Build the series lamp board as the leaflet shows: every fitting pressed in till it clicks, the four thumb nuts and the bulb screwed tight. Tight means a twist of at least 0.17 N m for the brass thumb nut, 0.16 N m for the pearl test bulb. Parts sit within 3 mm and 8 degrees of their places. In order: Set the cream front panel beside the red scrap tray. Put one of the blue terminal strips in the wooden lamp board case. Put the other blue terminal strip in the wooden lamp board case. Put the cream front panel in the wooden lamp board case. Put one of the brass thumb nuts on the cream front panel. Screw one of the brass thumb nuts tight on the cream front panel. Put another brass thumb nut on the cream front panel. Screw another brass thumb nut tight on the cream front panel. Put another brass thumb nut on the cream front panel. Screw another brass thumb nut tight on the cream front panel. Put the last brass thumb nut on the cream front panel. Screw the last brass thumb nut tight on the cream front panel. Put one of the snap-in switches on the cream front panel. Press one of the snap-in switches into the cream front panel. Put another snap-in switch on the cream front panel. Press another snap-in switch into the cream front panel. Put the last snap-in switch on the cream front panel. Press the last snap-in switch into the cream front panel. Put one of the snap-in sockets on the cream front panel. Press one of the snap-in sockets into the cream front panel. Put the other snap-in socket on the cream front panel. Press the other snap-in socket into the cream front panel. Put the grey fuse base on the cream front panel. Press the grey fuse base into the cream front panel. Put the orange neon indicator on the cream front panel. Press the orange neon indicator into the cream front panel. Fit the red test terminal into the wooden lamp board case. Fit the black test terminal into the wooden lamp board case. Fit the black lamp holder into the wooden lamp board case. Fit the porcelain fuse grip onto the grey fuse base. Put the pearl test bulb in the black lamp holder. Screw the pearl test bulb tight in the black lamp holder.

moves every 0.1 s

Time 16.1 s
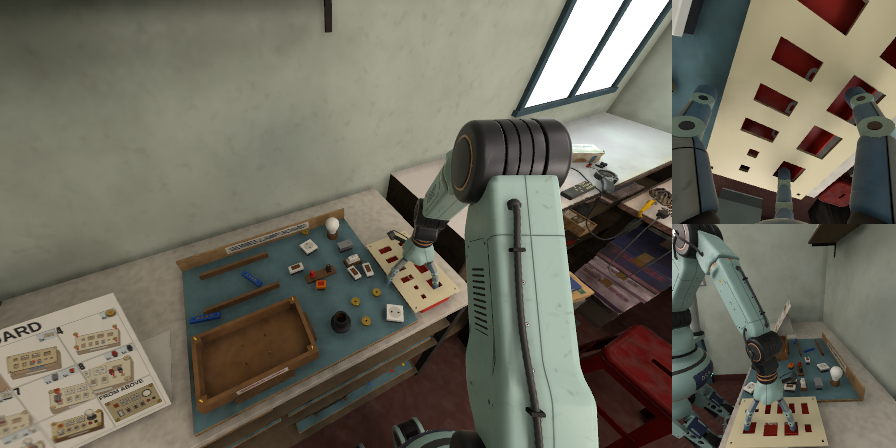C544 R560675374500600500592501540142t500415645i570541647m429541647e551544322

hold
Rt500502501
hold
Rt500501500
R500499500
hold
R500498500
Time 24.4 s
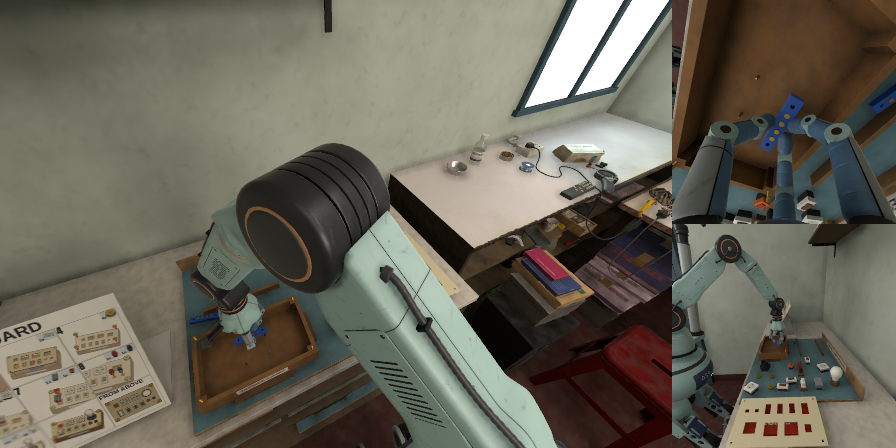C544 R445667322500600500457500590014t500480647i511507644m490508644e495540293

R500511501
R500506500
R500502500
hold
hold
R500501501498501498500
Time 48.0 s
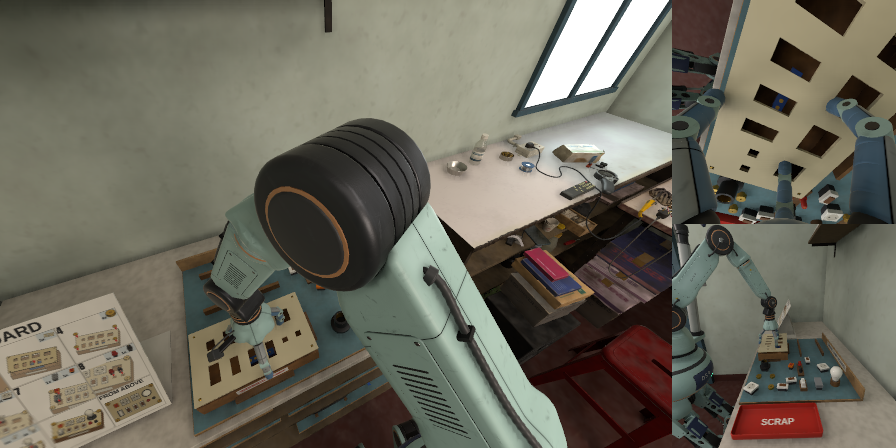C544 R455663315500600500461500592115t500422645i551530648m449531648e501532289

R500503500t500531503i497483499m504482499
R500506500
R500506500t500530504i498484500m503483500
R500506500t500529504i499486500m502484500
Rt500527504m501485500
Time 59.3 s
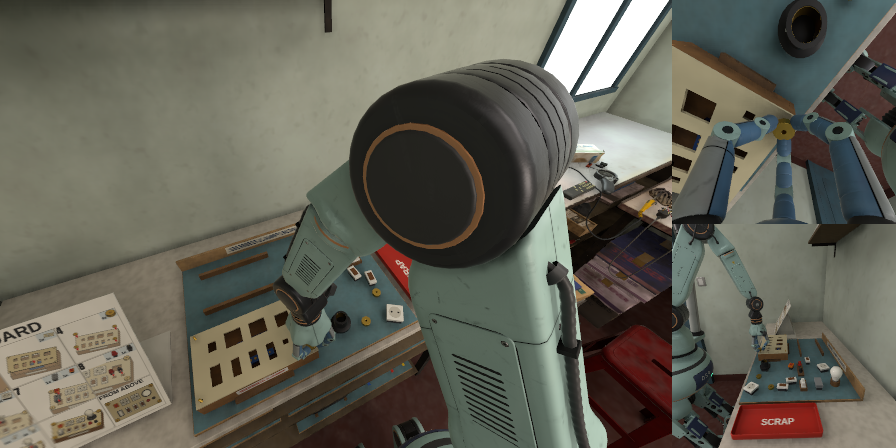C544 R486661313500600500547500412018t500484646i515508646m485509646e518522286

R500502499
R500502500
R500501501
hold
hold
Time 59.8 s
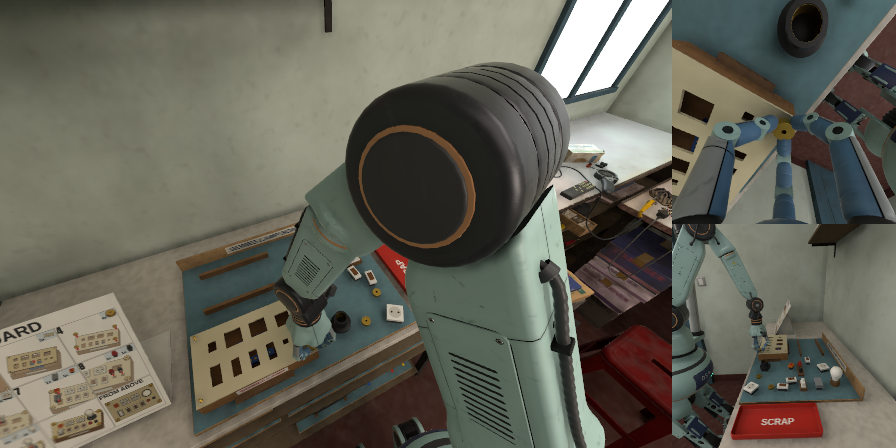C544 R486661313500600500547500412018t500484646i515509646m485509646e517523287

R500502500t500510495i487495494m515492492
R500503500
R500504500
R500503500500502500500t500508496i489496495m513493493
R501502500500516500500
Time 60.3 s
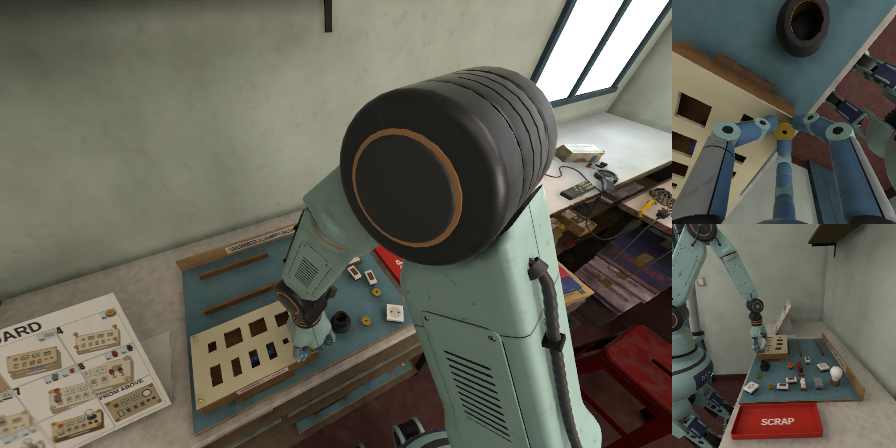C544 R486663313500600500543500410018t500484646i515509646m484509646e517524288

R501501500500533500500i488495495m514493493
R500501500500545500500m514492493
R500501500500551500500t499510496i487494494m516491492
R500501500500554500500t499511495i485493492m517490491
R500501500500555500500i484493491m517490490
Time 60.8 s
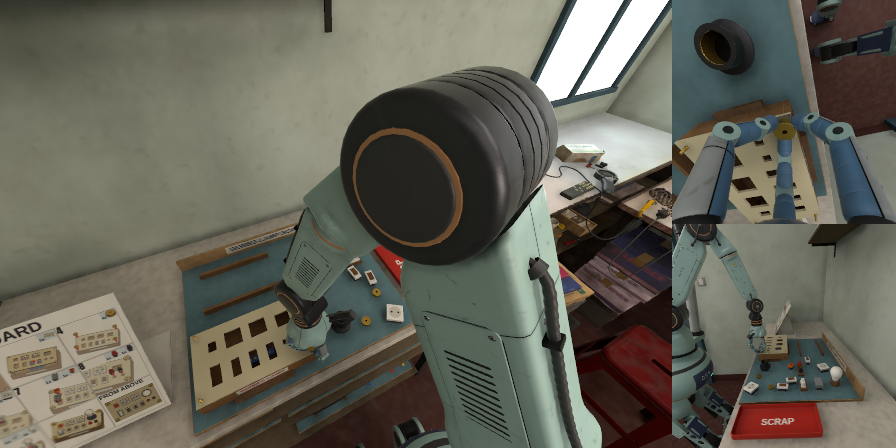C544 R486663313500600500456500410018t500484646i515509646m485510646e517524288

R500501501500554500500i483493491
R500501501500555500500
R500501501500555500500
R500501501500554500500
R499501501500554500500
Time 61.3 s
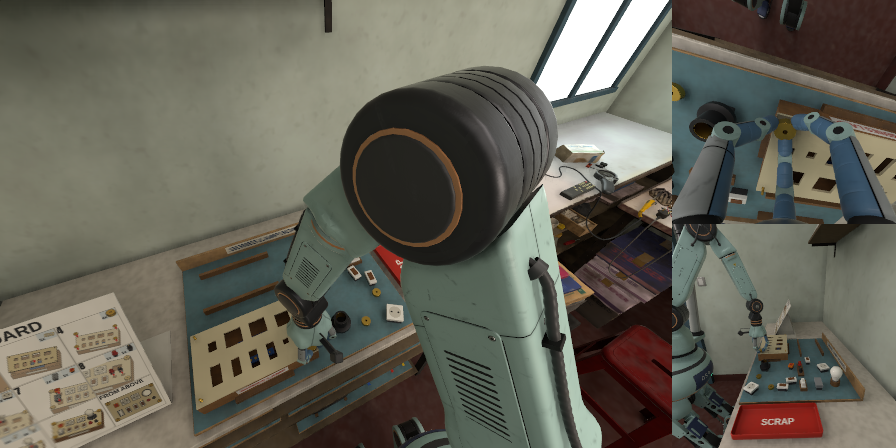C544 R486663313500600500400500491018t500484646i515509646m485510646e517524288

R499501501500555500500
R500501502500555500500
R500501502500555500500
R500501502500554500500i482495492m516489491
R500501501500554500500
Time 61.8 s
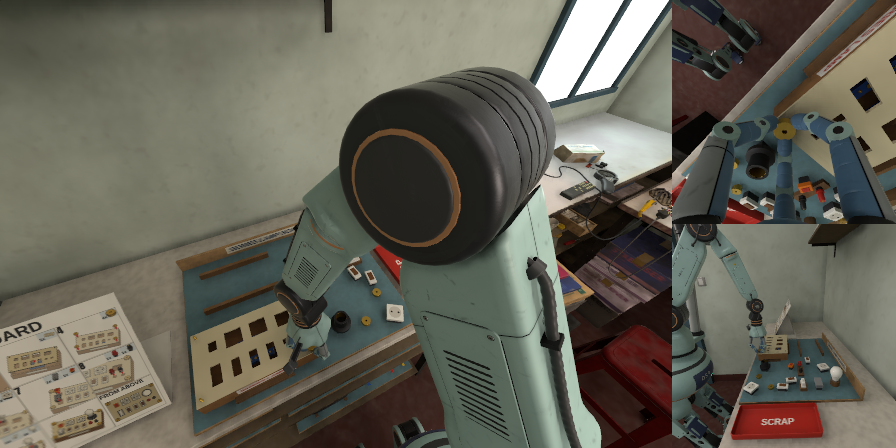C544 R486663313500600500441500581018t500484646i516509646m486509646e516524288

R500501501500554500500
R501501501500555500500
R501501501500554500500
R501501501500554500500
R501501501500554500500
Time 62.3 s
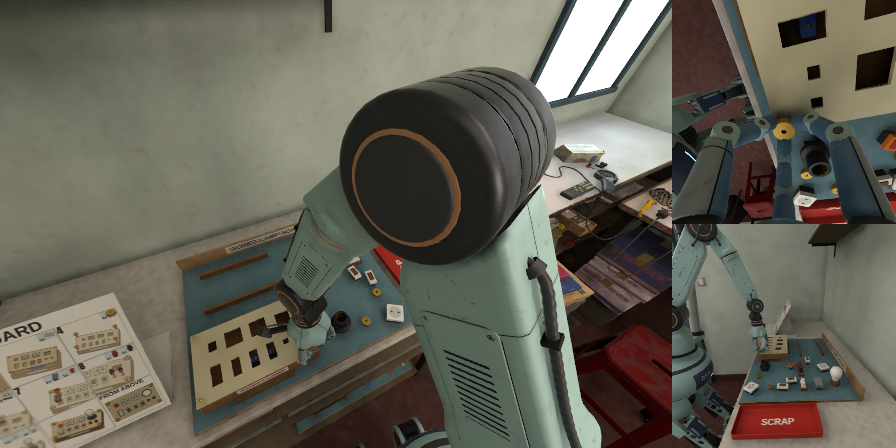C544 R485663313500600500538500592018t500483646i515509646m485509646e517524288

R501501501500555500500
R501501501500555499500
R501501501500555499500
R501501500500554500500
R501501500500553500500
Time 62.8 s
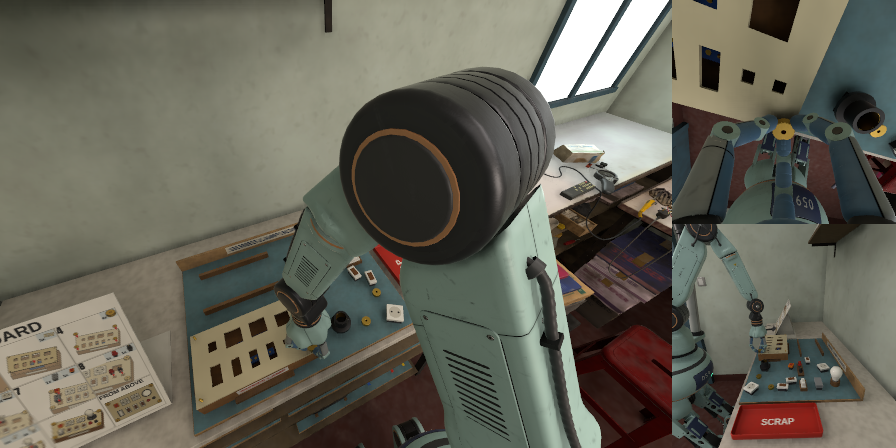C544 R485663313500600500599500514018t500483646i514509646m484508646e516524288

R501501500500548500500
R501501500500540499500
R501501500500524499500
hold
hold
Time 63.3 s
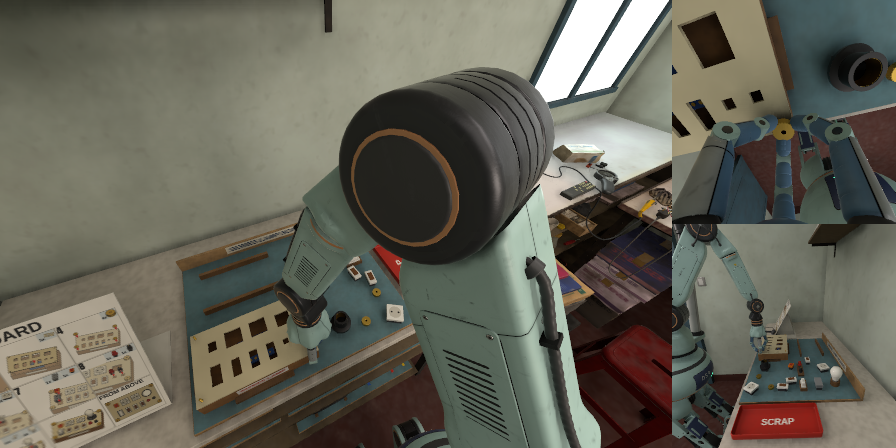C544 R486663313500600500594499466018t500483646i514509646m484508646e516524288

hold
Rt500506497i492497496m509495496
R501501500500499500500t500499500i499500500m501500500
R501501500500497500500t500498500i502501500m498501500
R500501500500494500500t500496500i503502500m497502500
R500501499500482500500i503502500m497502500
R500500499500469500500i503502500
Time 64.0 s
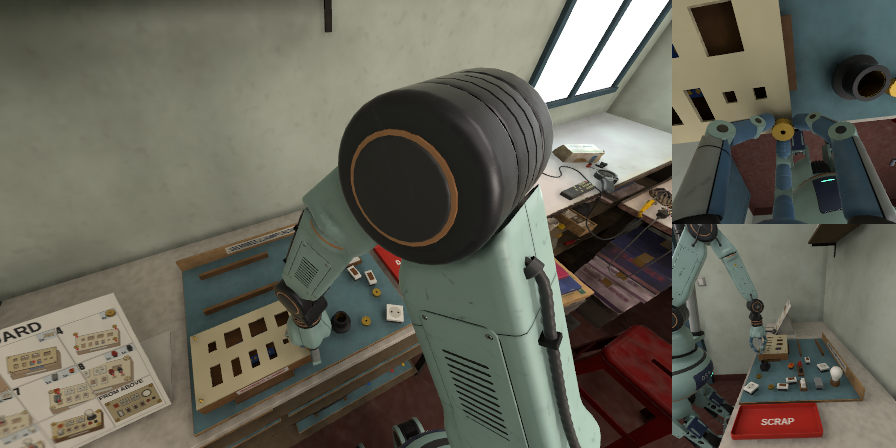C544 R486663313500600500599499486026t500479646i517511646m481510647e516524288

R500500500500458500500t500499500i503502500
R500500500500450500500t500499500i502501500m500501500
R500500500500446500500t500499500m500501500
R500500500500446500500t500499500i501500500
R500500500500446500500
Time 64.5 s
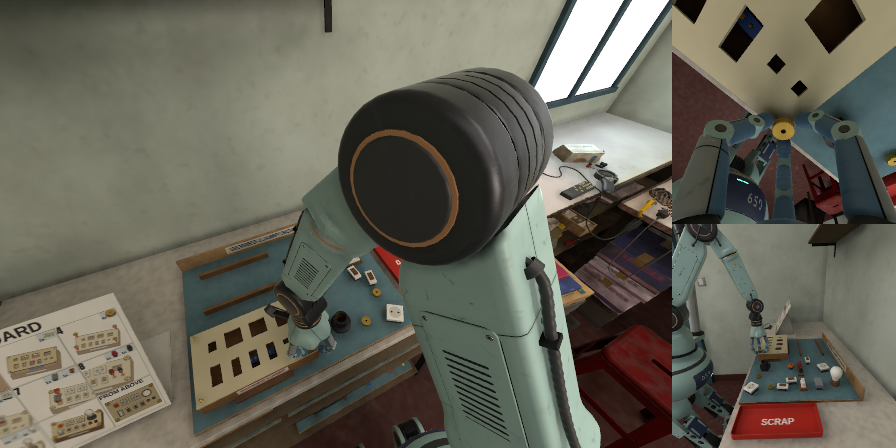C544 R486663313501600500569499573030t500477646i520512646m480511647e516524288

R500500500500446500500
R500500500499446500500
R500500500499446500500
R500500500500446500500
R500500500500446500500
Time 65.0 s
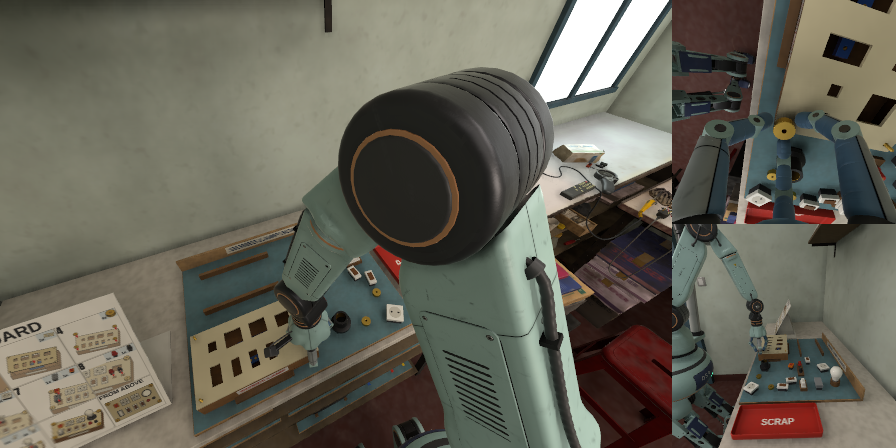C544 R486663313501600500473500596030t500477646i520512646m480511647e516524288

R500500500500446500500
R500500500500446500500
R500499500500446500500
R500499500500445500500
R500500500500445500500
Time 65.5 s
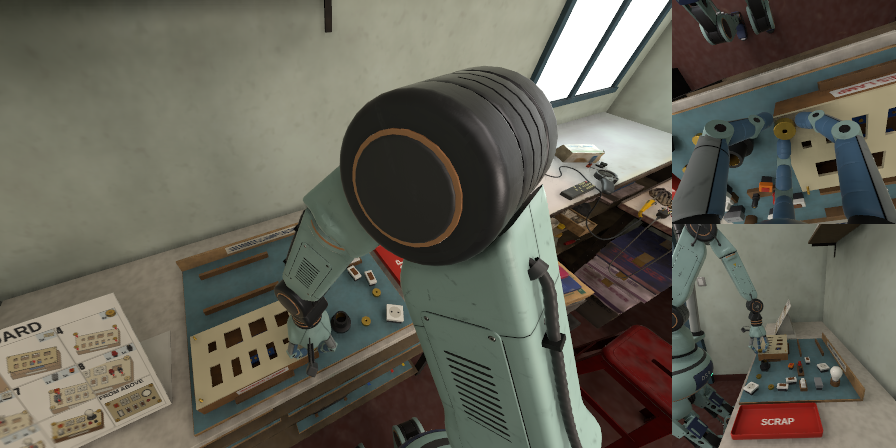C544 R486663313500600500404500527030t500477646i520512646m480511647e517524288

R500500500500446500500
R500500500500447500500
R500500500500446500500
R500500500500446500500
R500500500500446499500
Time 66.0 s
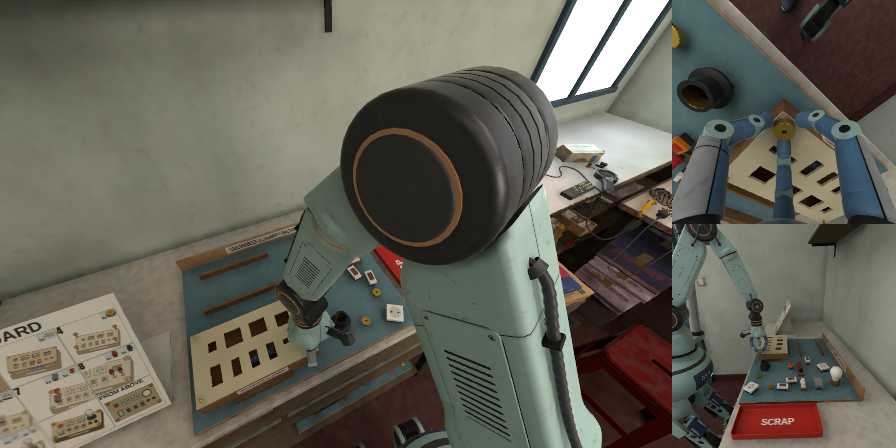C544 R486663313500600500427500432030t500477646i520512646m480511647e517524288

R500500500500446499500
R500500499500446500500
R500500499500446500500
R500500500500448500500
R500500500500452500500
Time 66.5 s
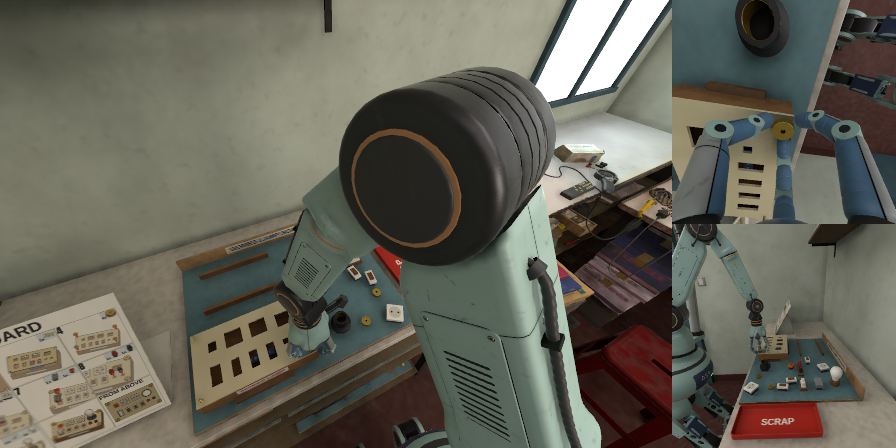C544 R486663312501600500518500402030t500477646i520512646m480511647e516524288

R500500500500459500500
R500500500500476500500
R500500500500492500500
hold
hold
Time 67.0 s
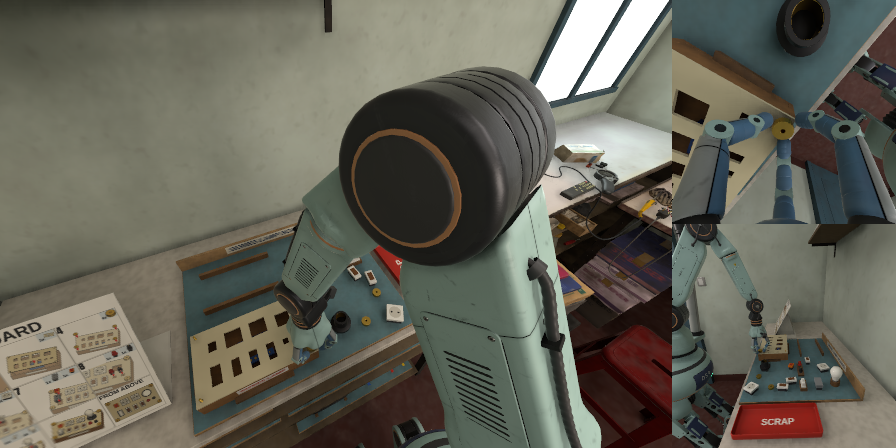C544 R486663312501600500547500412030t500477646i520512646m480511647e516524288

R500500500500501500500t500504500i496498500m505497500
R500500500500502500500
R500500500500503500500t500504500i496498500
R500500500500505500500t500499500i496497500m503498500
R500500500500517500500t500504498i495497497m506497497
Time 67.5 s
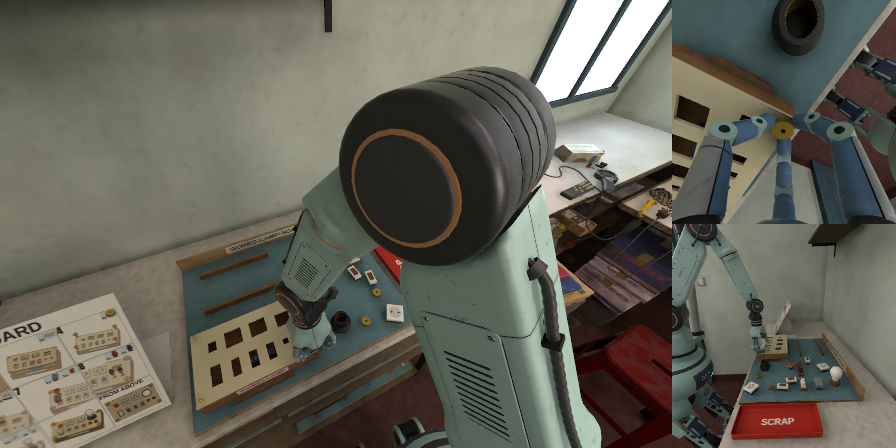C544 R486663312501600500539500408022t500479647i516509647m484509647e516524288

R500500500500531500500t500509496i490494494m512493493
R500500501500544500500t500513494i485492491m516490490
R500500501500552500500
R500499501500554500500t500511495m514489491
R501499501500556500500
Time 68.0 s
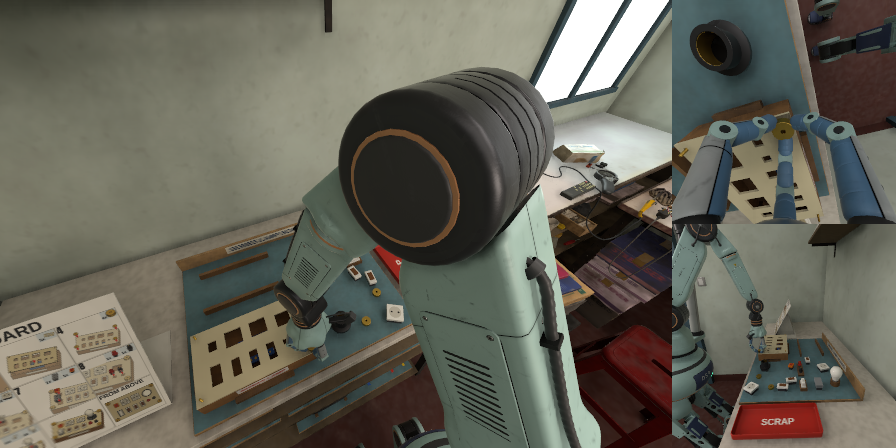C544 R486663312500600500453500412018t500482645i515508645m487510646e516524288

R501499501500556500500
R501499500500556500500t500510496m514488491
R501499500500556500500
R501499500500555500500
R501499500500555500500
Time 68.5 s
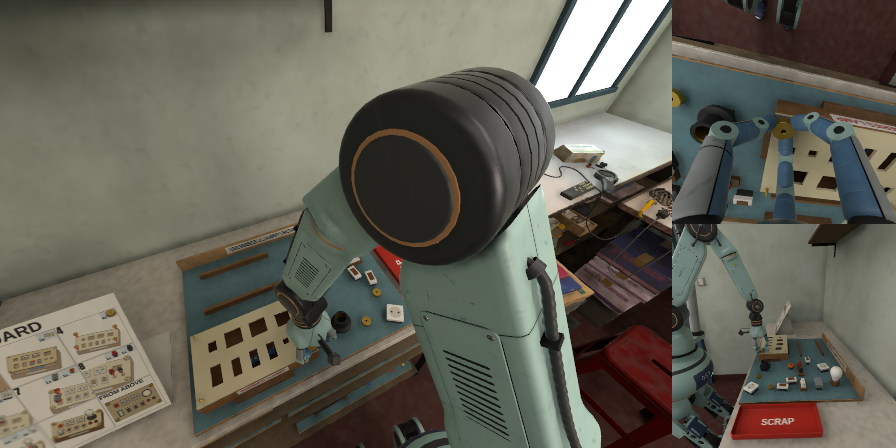C544 R486663313500600500400500497018t500482646i515508645m487510646e517524288

R501499500500556500500
R501499500500556500500i485493492m513487491
R501499500499555500500
R501499500499556500500
R501500499500556500500
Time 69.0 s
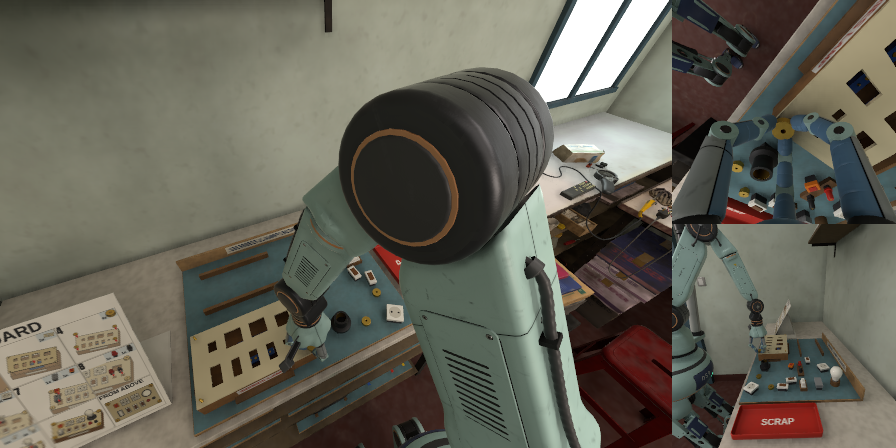C544 R485663313500600500448500586018t500482646i515509645m487510646e516524288

R501500499500556500500
R501499499500556500500
R501499499500555500500
R501499499500556500500
R501499499500556500500
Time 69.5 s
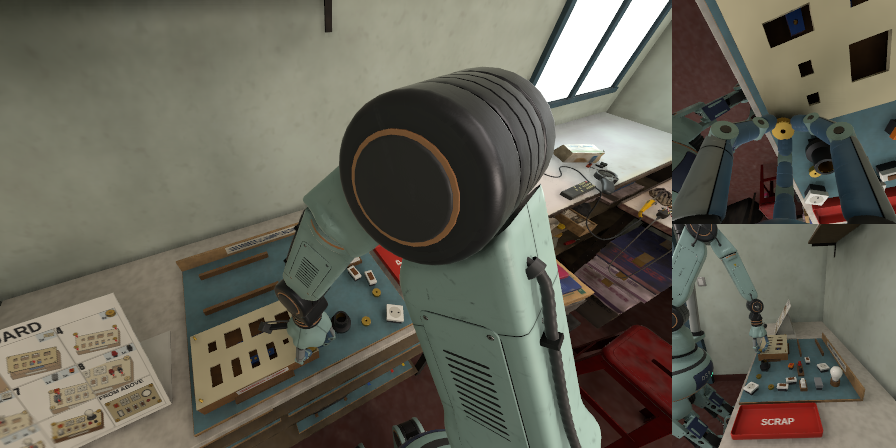C544 R486663313500600500550500587018t500482646i514509645m486509646e516524288

R500500499500556500500
R500499500500556500500
R500499500500555500500
R500500500500556500500t500511494i487493493m513487491
R500499500500555500500
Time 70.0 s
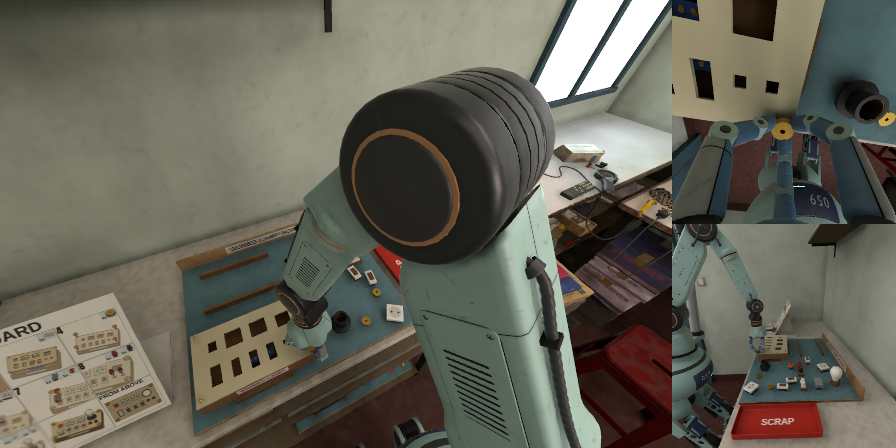C544 R486663313500600500600500500018t500482646i514509645m486509646e516524288

R499499500500550500500
R499499500500542500500
R499499500500524500500
R499499500500508500500
hold
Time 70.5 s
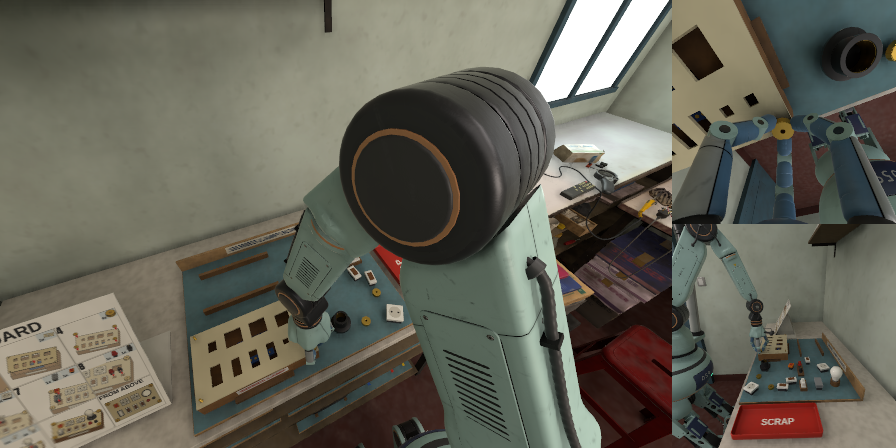C544 R486663312500600500587500451018t500482645i514509645m486509646e516524288

hold
R499499501500499500500t500508496i490495495m510491494
R499499501500498500500t500503499i497498499m503497498
R499499500500497500500t500499500i501500500m499500500
R500499500500494500500t500497500i503501500m497501500
R500500500500482500500t500497500
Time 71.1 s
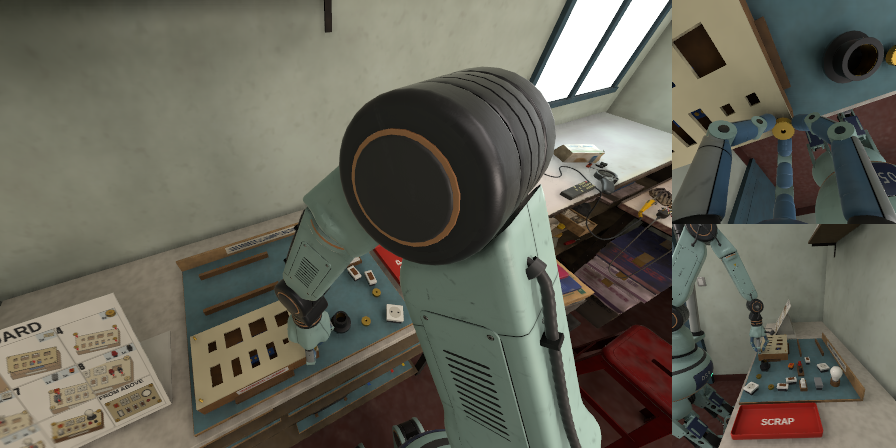C544 R486663313500600500590500456022t500480646i516510646m484510647e516524288

R500500500500468500500
R500500500500457500500t500501500
R500500500500449500500t500500501i502501500m498501500
R500500500500445500500t500499500m498501500
R500500500500444500500t500498500m498501500
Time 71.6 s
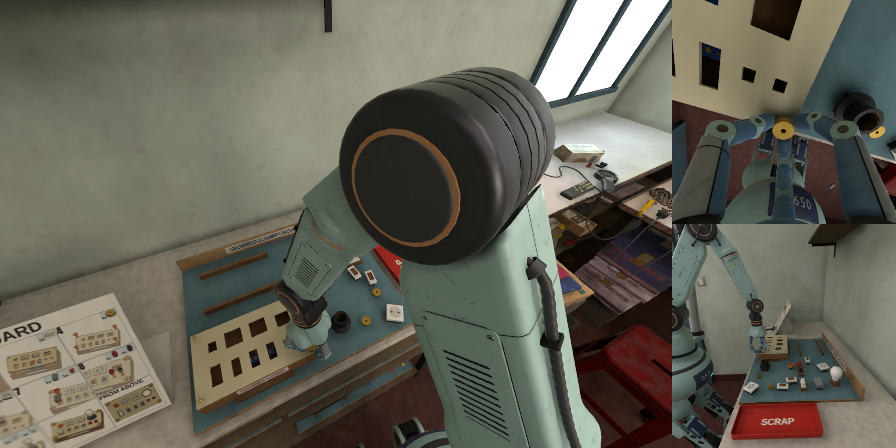C544 R486663313500600500593500536027t500479646i518511646m482511646e516524288

R500500500500444500500i502501501
R500500500500444500500t500499501
R500500500500445500500
R500500500500445500500m499500500
R500500500500445500500
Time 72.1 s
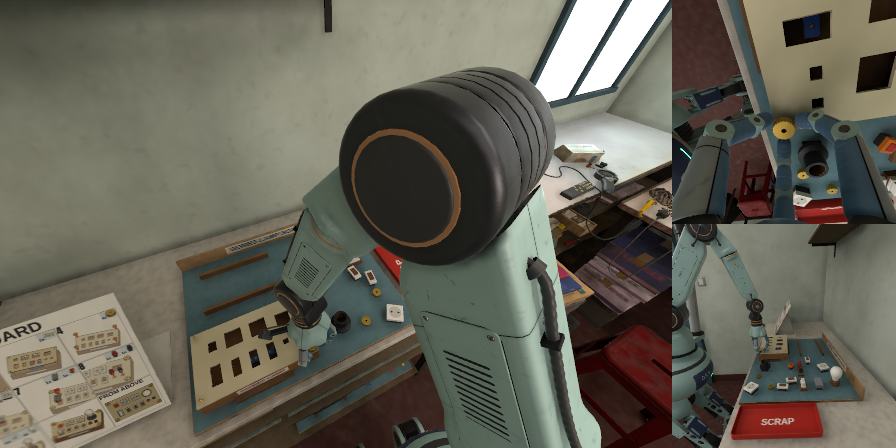C544 R486663313500600500515500599030t500477647i520512646m480511646e516524288

R500500500500444500500
R500500500500444500500
R500500500500445500500
R500500500500445500500
R500500500500444500500
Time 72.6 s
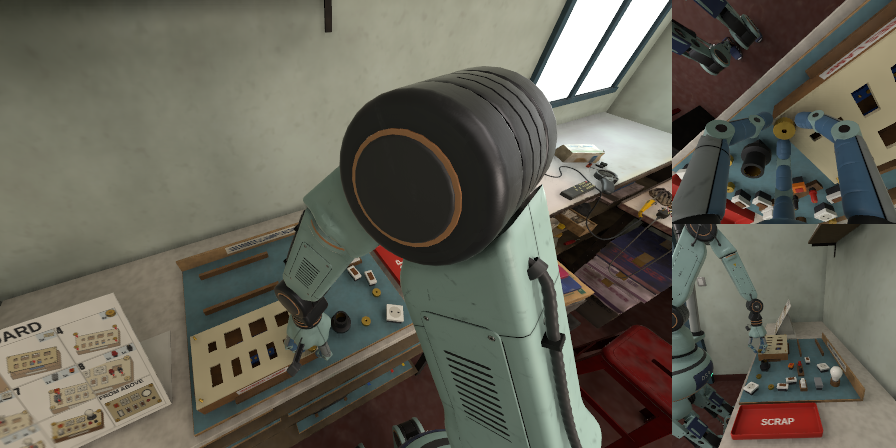C544 R486663313500600500421500561030t500477647i520512646m480511646e517524288

R500500500500445500500
R500500500500445500500
R500500500500444499500
R500500500500444499500
R500500499500444500500
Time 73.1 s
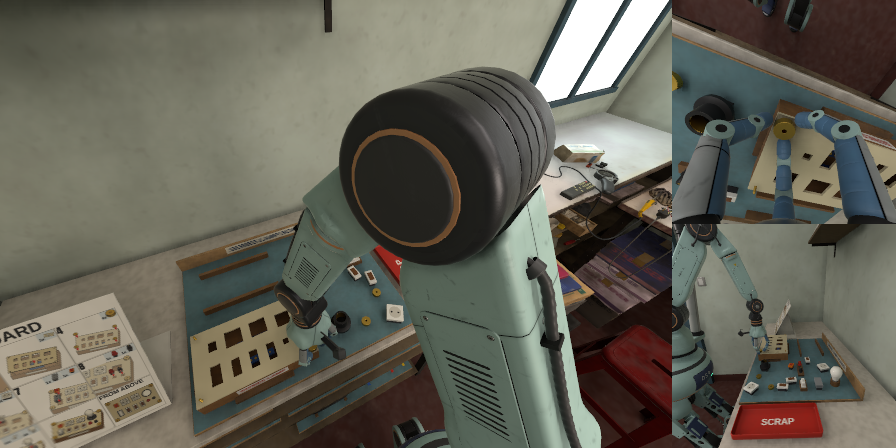C544 R486663313500600500408500461030t500477647i520512646m480511646e516524288

R500500500500445500500
R500500500500445500500
R500500500500444500500
R500500500500444500500
R500500500500446500500
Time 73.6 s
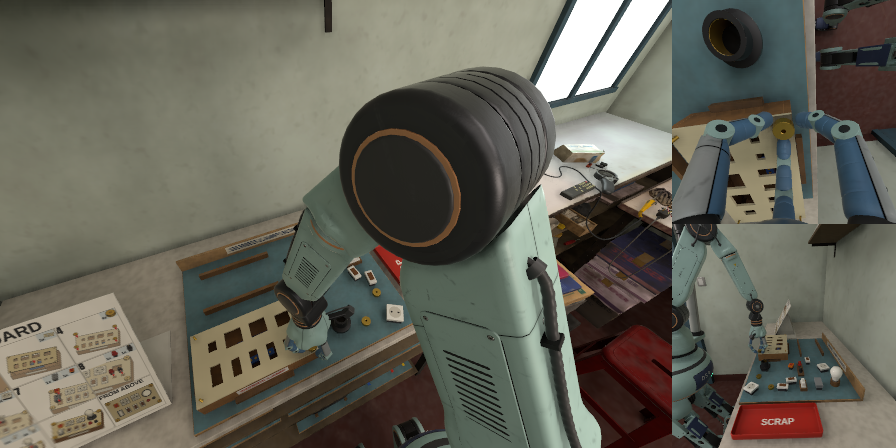C544 R486663312500600500488500401030t500477647i520512646m480511646e516524288

R500500500500450500500
R500500500500458500500
R500500500500475500500
hold
hold
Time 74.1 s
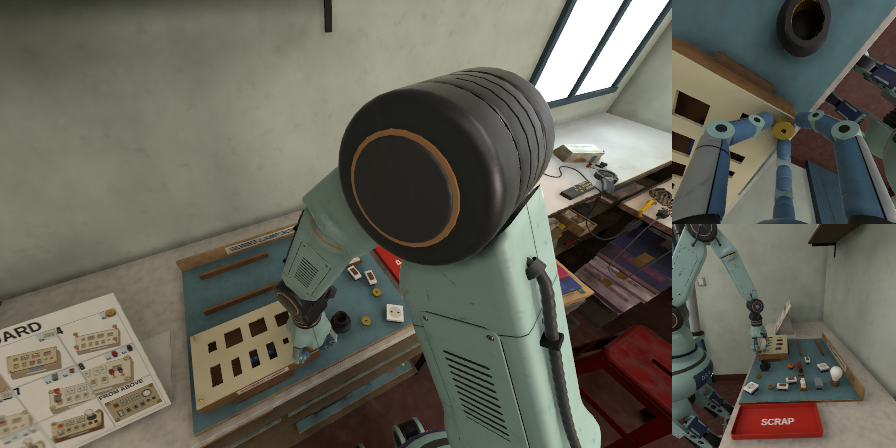C544 R486663312500600500547500412030t500477647i520512646m480511646e516524288

hold
Rt500506500i496498500m504498500
R500500500500501500500
R500500500500503500500t500506500i496497500m504498500
R500500500500506500500t500500499i496497500m504498500
R501501499500517500500t500504498i497498498m503498498
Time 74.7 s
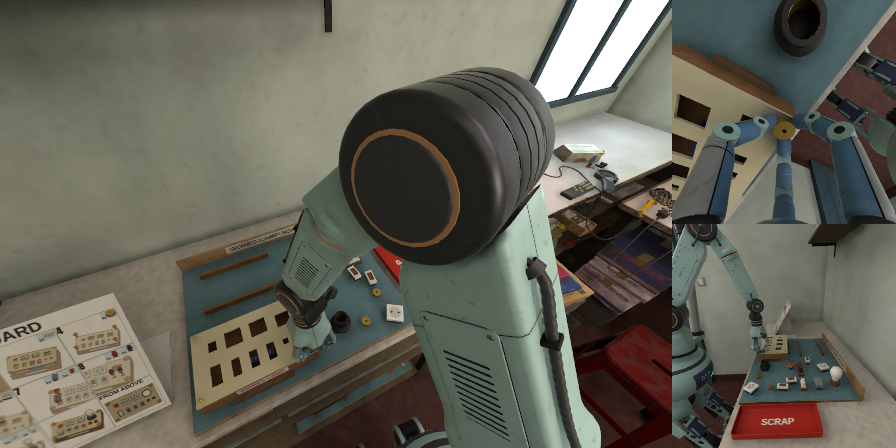C544 R486663313500600500543500410022t500481647i516509647m484509647e516524288

R501501499500531500500t500509496i492496495m508495496
R500500500500544500500t500511495i489495494m510494494
R500500500500552500500t500511495
R500500500500554500500t500511495i488494494m511492494
R500500500500556500500t500512495i486493493m513490493
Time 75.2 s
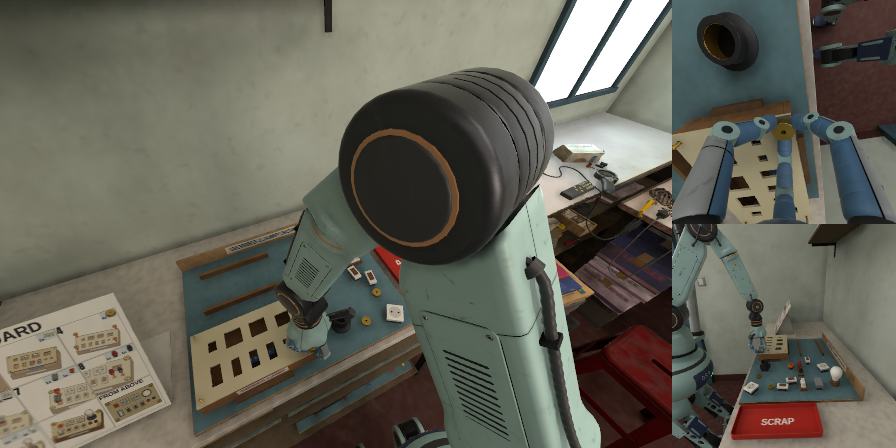C544 R486663312500600500462500407019t500483646i515508646m485510646e516524288

R500500500500556500500t500513494i485493492m513490492
R500500500500556500500
R500499500500555500500m513489492
R500499500500555500500
R501500500500555500500
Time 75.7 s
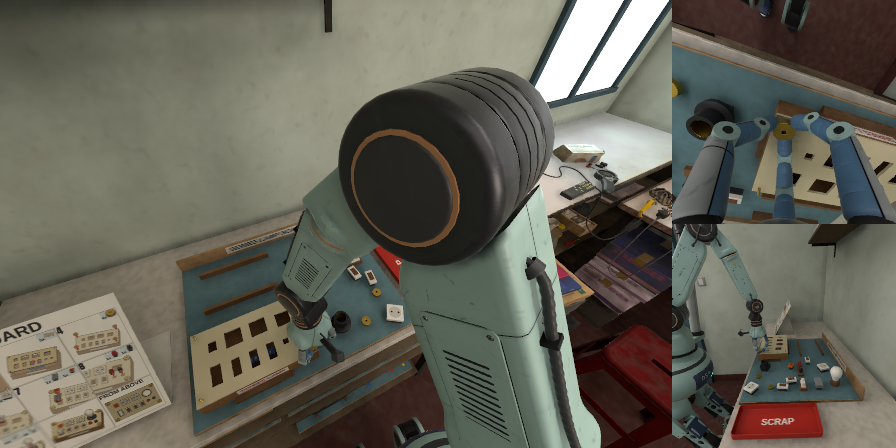C544 R486663312500600500401500487018t500484646i515509646m485510646e516524288

R501500500500556500500
R501500500500556500500
R501499501500556501500
R501499501500556501500
R501500500499556500500
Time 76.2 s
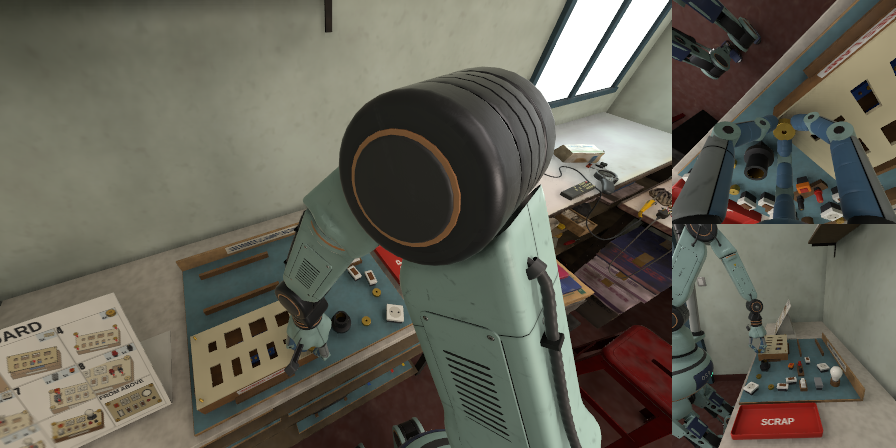C544 R486663312500600500440500580018t500484646i515509646m485510646e517524288

R501500500499556500500
R501500500500555500500
R501500500500556500500
R502500500500556500500
R502499500500556500500t500511495i484494492m513488492
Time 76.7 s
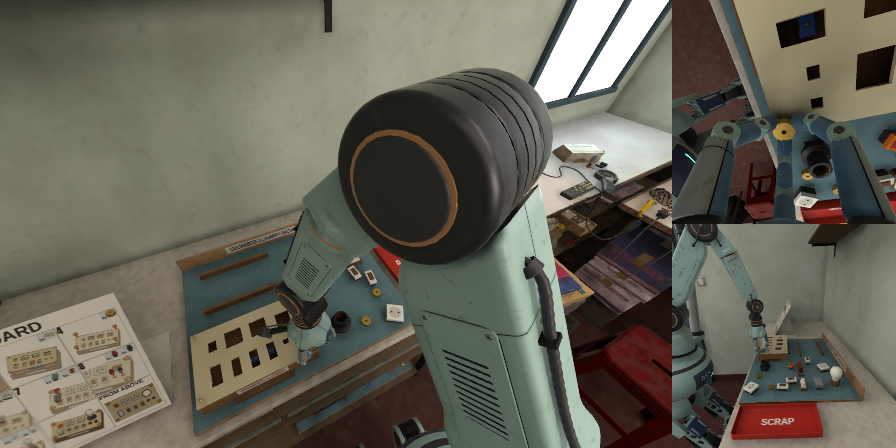C544 R486663313500600500540500592018t500483646i515508646m486510645e516524288

R501499499500555500500
R501500499500555500500
R501500499500556500500
R501500499500556500500
R501500499499555500500
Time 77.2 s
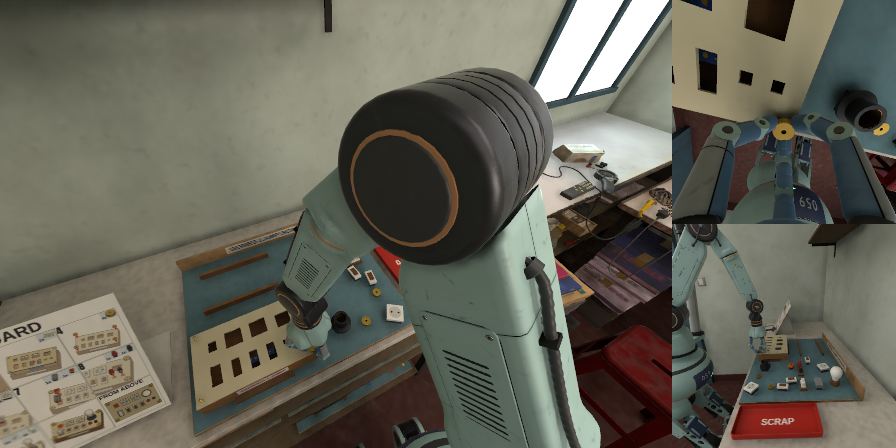C544 R486664312500600500599500511018t500483646i515509646m485509646e516524288

R501500499499550500500
R501500499500542500500
R501500499500525500500
hold
hold
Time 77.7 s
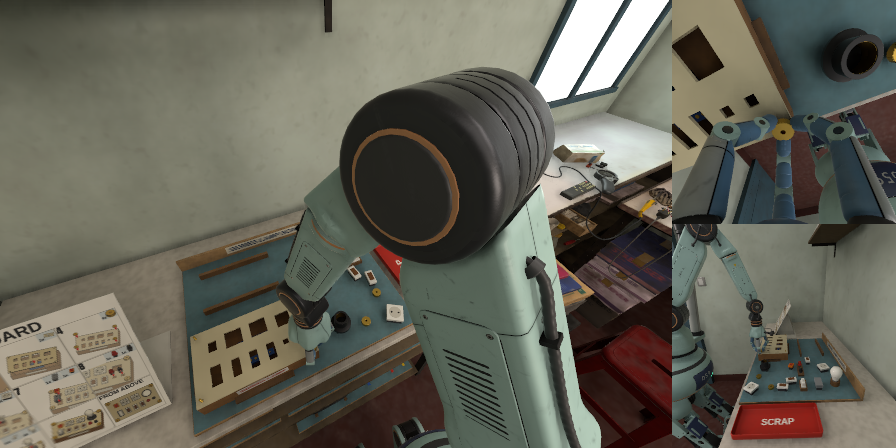C544 R486664313499600500588500452018t500483646i514509646m485508646e516524288

Rt500510496i489495495m510492494
Rt500503498i496498498m504497498
R500500499500497499500t500499500i501501500m499501500
R500500499500493499500t500497500i503502500m497502500
R500500500500482500500t500497500i503502500m497502500
R500500500500469500500
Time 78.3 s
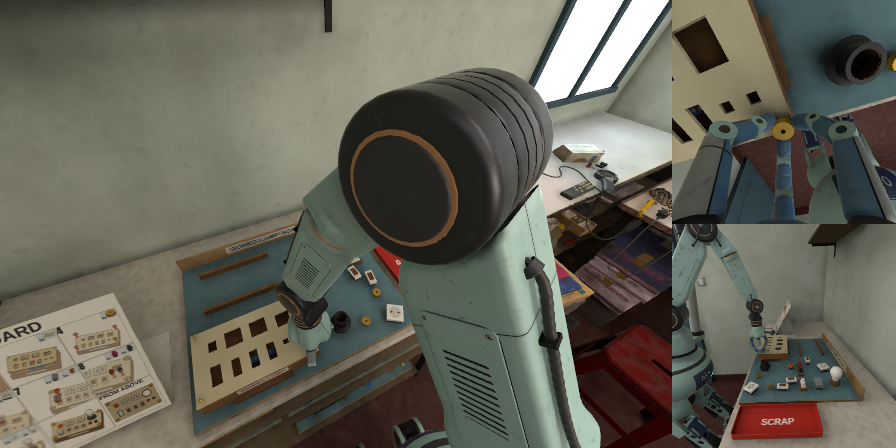C544 R486663312500600500593500464025t500479647i517510646m482510646e516524288

R500500500500456500500t500498500
R500500500500448500500
R500500500500445500500i501501500
R500500500500445500500t500499500
R500500500500444500500i501501501m499501501
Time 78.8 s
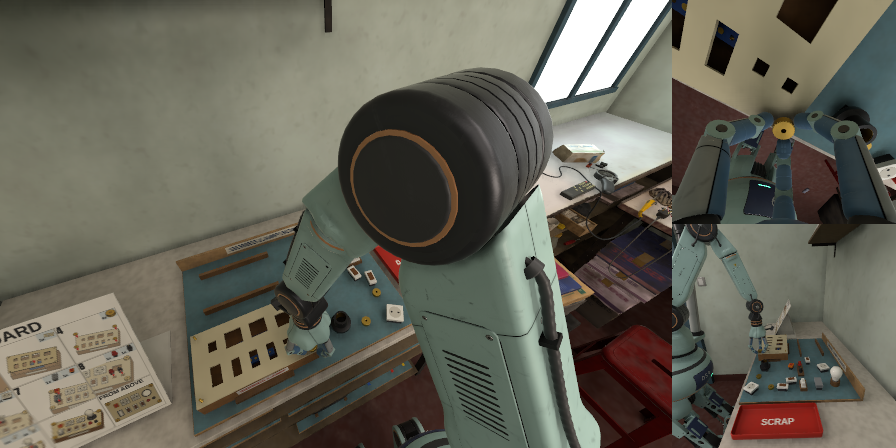C544 R486663312500600500583500555028t500477647i519511646m481511646e516524288

R500500500500445500500i501500501
R500500500500445500500
R500500500500445500500
R500500500500444500500
R500500500500444500500
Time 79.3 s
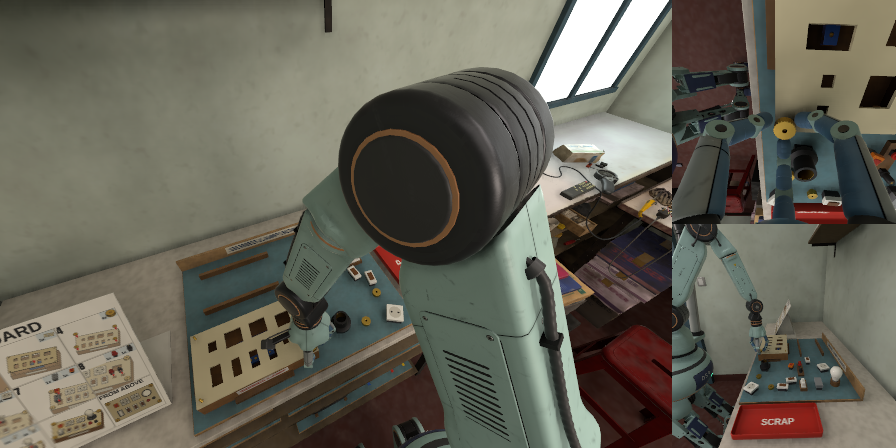C544 R486663312500600500494500600030t500477647i520511647m480511647e516524288

R500500500500444500500
R500500500500445500500
R500500500500445500500
R500500500500444500500
R500500500500445499500
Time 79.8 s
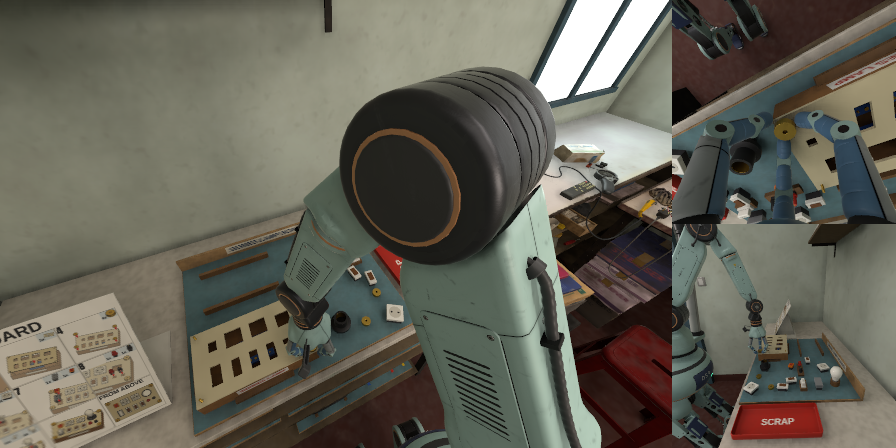C544 R486663312500600500410500543030t500477647i520511647m480511647e516524288

R499500500500444499500
R499500500500444500500
R500500500500445500500
R501500500500445500500
R500500500500445500500
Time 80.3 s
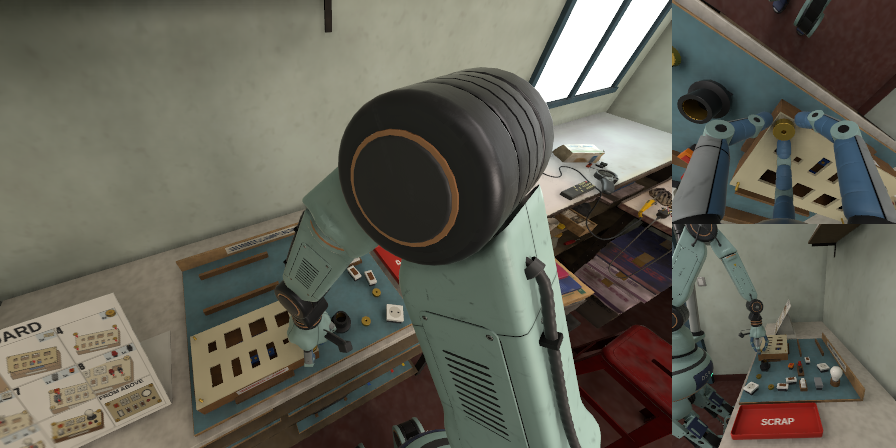C544 R486663312500600500418500443030t500477647i520511647m480512647e516524288

R500500500500444500500
R500500500500445500500
R500500500500445500500
R500499500500445500500
R500499500500450500500
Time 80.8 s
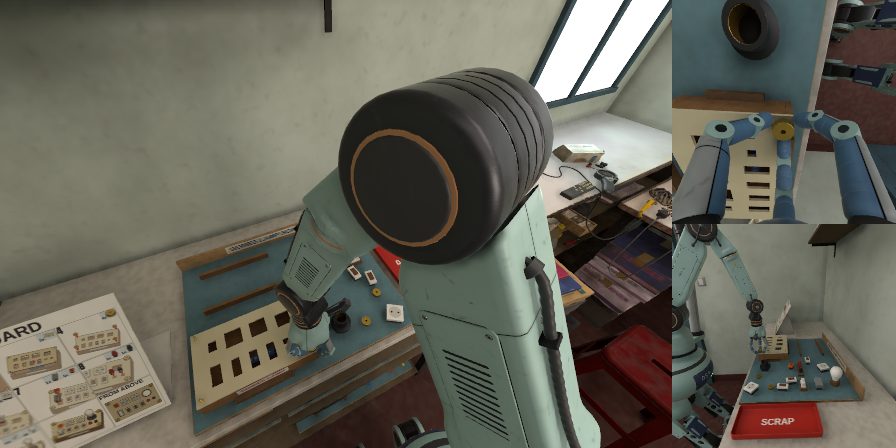C544 R486663312500600500509500400030t500477647i520511647m480512647e516524288

R500500500500459500500
R500501500500476500500
R500500500
hold
hold
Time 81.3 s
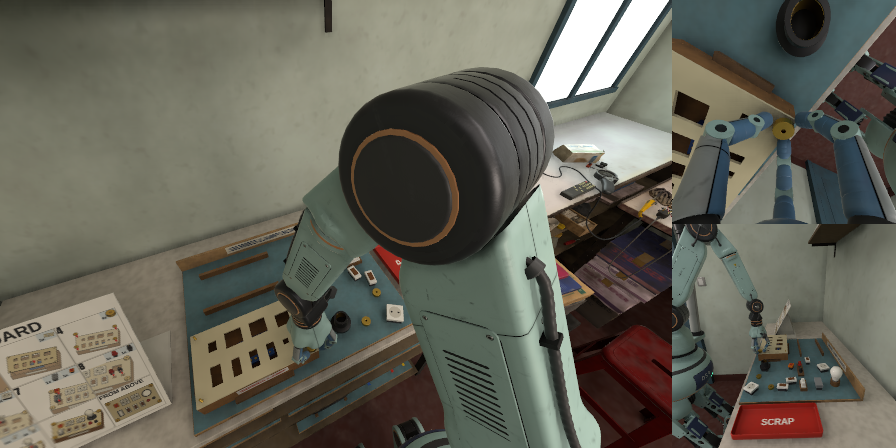C544 R486663312500600500547499412030t500477647i520511647m480511647e516524288

Rt500505500i495497500m505497500
R500500500500501500500
R500500500500502500500t500506500i495497500m505497500
R500500500500506500500t500502499i498499499m502499499
R500501500500517500500t500507496i491495495m509495495
